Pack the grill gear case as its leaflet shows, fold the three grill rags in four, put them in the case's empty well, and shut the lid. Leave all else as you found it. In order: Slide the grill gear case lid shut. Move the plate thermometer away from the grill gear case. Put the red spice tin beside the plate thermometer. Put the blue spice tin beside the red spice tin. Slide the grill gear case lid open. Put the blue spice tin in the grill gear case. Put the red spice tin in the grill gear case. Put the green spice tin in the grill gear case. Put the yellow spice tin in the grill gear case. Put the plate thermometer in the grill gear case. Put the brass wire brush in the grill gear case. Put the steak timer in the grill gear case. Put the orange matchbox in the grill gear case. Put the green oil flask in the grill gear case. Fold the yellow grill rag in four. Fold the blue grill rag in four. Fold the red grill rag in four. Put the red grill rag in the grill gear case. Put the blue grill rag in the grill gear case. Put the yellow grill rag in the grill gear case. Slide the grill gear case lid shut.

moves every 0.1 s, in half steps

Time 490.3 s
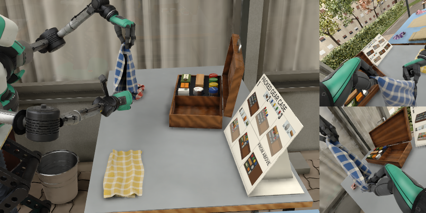C527 R452680623469537588595503532000t514538625i523548625m508548626r490543556l478542551e410637501 L462634651517596477413525542000t514461625i525452625m506451625r490457556l478458551e369641700

R518486456472508490500 L511518504500468504500
R518480458472508490500 L512518502500470504500
R519478460472508490500 L509518503500470504500
R518476462472508490500 L510518502500472504500
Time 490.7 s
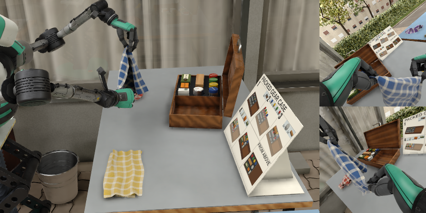C527 R456677614478554581597502525000t514538625i523548625m508548626r490543556l478542551e406612505 L464638652518596481405522522000t514461625i525452625m506451625r490457556l478458551e368641701

R519472466472508490500 L512518502503474503500
R520470469472510490500 L512518502500476504500
R521468472472510490500 L511518504500476504500
R520466475472508490500 L511520504501478503500
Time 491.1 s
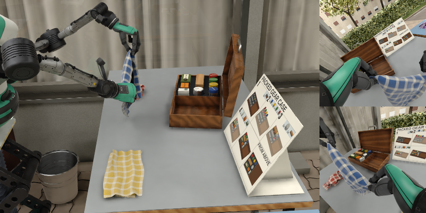C527 R461672607487570570598499519000t514537625i523548625m507548626r490543556l478542551e397594514 L467642653518597484402519505000t514461625i525452625m506451625r490457556l478458551e370642700

R516468480475506493500 L510516502501482503500
R516472485477506494500e471466528 L508514501501486503500
R516474487479506492500m498492496e478476520 L508512503501490503500
R517470489478508490500e483482511 L509514503502492501500
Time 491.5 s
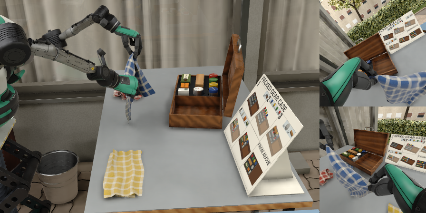C527 R465666603494581558599497515000t514537626i523548625m507548626r490543556l478542551e391587519 L469646654518597487402517494000t514461625i525452625m506451625r490457556l478458551e371642699

R519464490478508490500e489488502 L509516503500492500500
R520462492477508492500e494494500 L510518502
R519462494477508492500e498498499 L510518502
R518464496477508492500e501500503 L511516504
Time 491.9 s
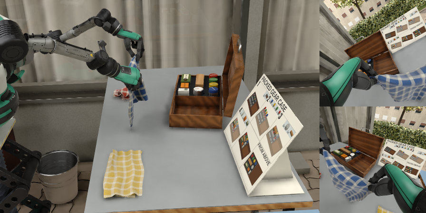C527 R469659600503589545599492510000t514537626i523548625m507548626r490543556l478542551e390585519 L471649654518597487402517491000t514461625i525452625m506451625r490457556l478458551e372643699

R518466498477508492500e504504506 L509514503
R516468502479506492500e508506507 L508514503
R516468504482506491500e509508510 L508512503
R516470504484506492500e507504515 L508512503
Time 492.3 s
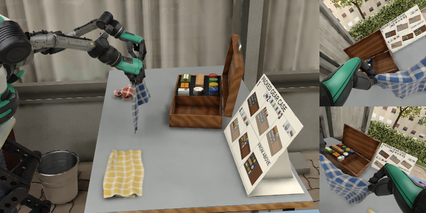C527 R473652600510595531599488507000t514537626i523548625m507548626r490543556l478542551e391586520 L473652655519597487402518491000t514461625i525452625m506451625r490457556l478458551e372644698

R513474505483506494500e506504519 L508514503
R512474507483504494500e505504521 L506510502
R512478509485504494500e505506521 L506508502
R511480506489504496500e506506517 L504508501
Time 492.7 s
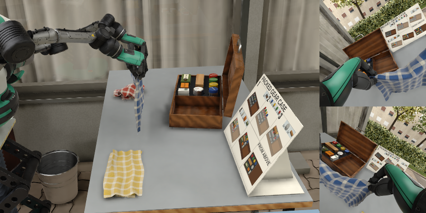C527 R476648600514597519599484505000t514537626i523548625m507548625r490543556l478542551e392587524 L474655655518597487402517491000t514461625i525452625m506451625r490457556l478458551e373645698

R509482505491504495500e505504515 L504506501
R503490503
hold
L500498500
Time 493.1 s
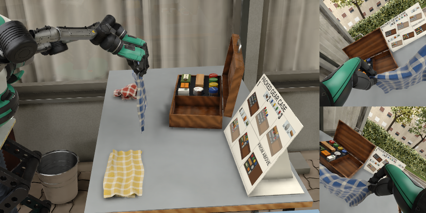C527 R477645601517597515598482504000t514537626i523548625m507548625r490543556l478542551e393588526 L475656656518597487402517491000t514461625i525452625m506451625r490457556l478458551e373645698

hold
hold
hold
hold
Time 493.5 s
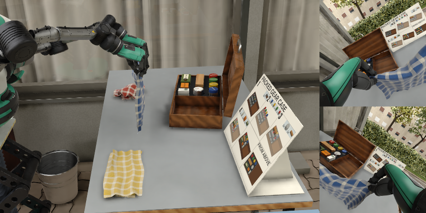C527 R477645601517597515598482504000t514537626i523548625m507548625r490543556l478542551e393588526 L475655656518597487402517491000t514461625i525452625m506451625r490457556l478458551e373645698

hold
hold
hold
hold
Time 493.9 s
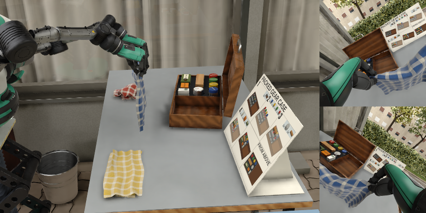C527 R477645601517597515598482504000t514537626i523548625m507548625r490543556l478542551e393588526 L475655656518597487402517491000t514461625i525452625m506451625r490457556l478458551e373645698

hold
hold
hold
hold
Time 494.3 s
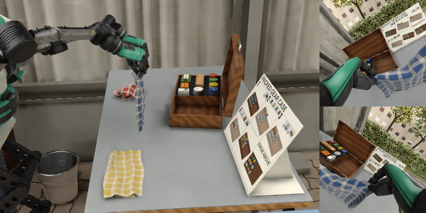C527 R477645601517597515598482504000t514537626i523548625m507548625r490543556l478542551e393588526 L475655656518597487402517491000t514461625i525452625m506451625r490457556l478458551e373645698

hold
hold
hold
hold
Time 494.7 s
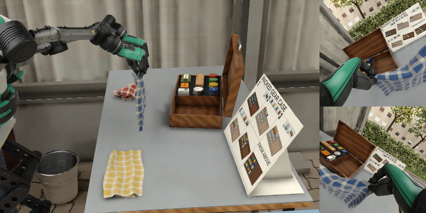C527 R477645601517597515598482504000t514537626i523548625m507548625r490543556l478542551e393588526 L475655656518597487402517491000t514461625i525452625m506451625r490457556l478458551e373645698

hold
hold
hold
Re514514490
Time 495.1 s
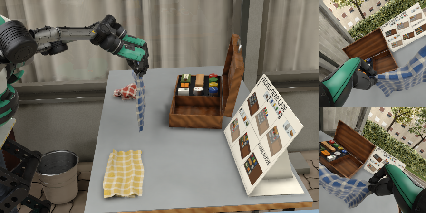C527 R477645601517597515598482504000t514537626i523548625m507548625r490543556l478542551e393588526 L475655656518597487402517491000t514461625i525452625m506451625r490457556l478458551e373645698

Re531534473
Re543550465
R503498499500500500500e544558467
Re543564471
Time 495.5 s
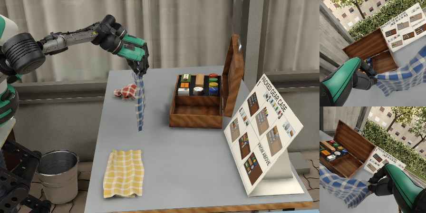C527 R477645601517597515598482504000t514537626i523548625m507548625r490543556l478542551e400596520 L475655656519597487402517491000t514461625i525452625m506451625r490457556l478458551e373645698

R500498500e541568477
Rt503520493e537570482
R500498500e534572489
Re530574494
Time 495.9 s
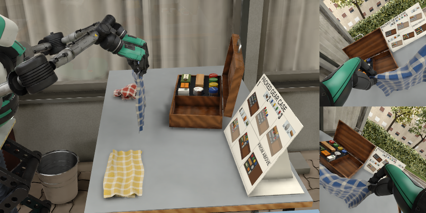C527 R477645601517598514598483504000t514537626i523548625m507548625r490543556l478542551e408611516 L475655656518597487402517491000t514461625i525452625m506451625r490457556l478458551e373645698

Re525574501 Le500502500
R500502500e523578506
R500498500e519578513 Le499492502
Re516578521
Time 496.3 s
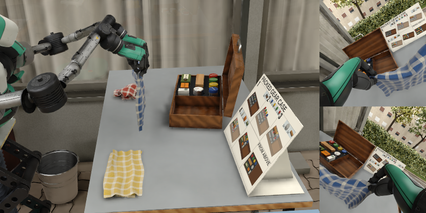C527 R477645601516598515598483504000t514537626i523548625m507548625r490543556l478542551e412626517 L475656656518597487402517491000t514461625i525452625m506451625r490457556l478458551e373645698

Re511574528
Re506552519
R500500500
hold
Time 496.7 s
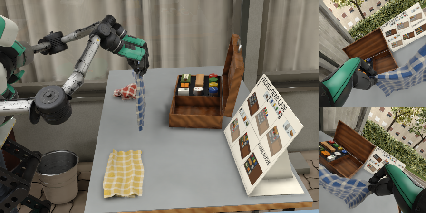C527 R477645601516598514598483504000t514537626i523548625m507548625r490543556l478542551e414637521 L475656656518597487402517491000t514461625i525452625m506451625r490457556l478458551e372645698

hold
hold
hold
R513504499501502498500 L513504500
R529508498501502496500 L527510501501500498500
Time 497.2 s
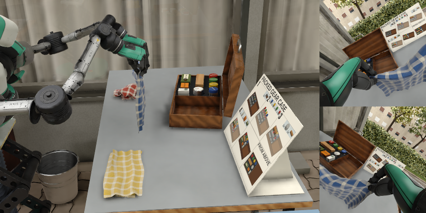C527 R478645601517597514598482503000t514537626i523548625m507548625r490543556l478542551e414637521 L475656656519597487402518491000t514461625i525452625m506451625r490457556l478458551e373645698

R539514497502500494500 L540516502500500494500
R541516498500500494500 L544516501500498494500
R543516499501500492500 L544516501500498494500
R541514498501500492500 L542516501501498492500
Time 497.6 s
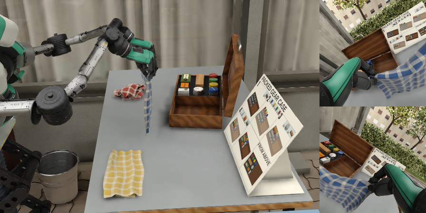C527 R487649600521597515598478503000t514537626i523548625m507548625r490543556l478542551e414638522 L484659656522597487403521490000t514461625i525452625m506451625r490457556l478458551e378646695

R535518498502502494500 L535520502
R526522499502502494500 L527522501502500494500
R515524499 L517524500
R505526498 L504526500501500496500
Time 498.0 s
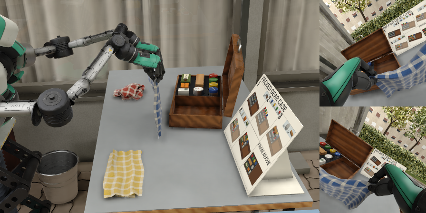C527 R493653600524596515597475502000t514537626i523548625m507548625r490543556l478542551e414641523 L491663656525596488403524491000t514461625i525452625m506451625r490457556l478458551e380648692

R492524497501500498500 L494526500
R485524499 L485524499
R481520499 L481522499
R479518499 L479518499
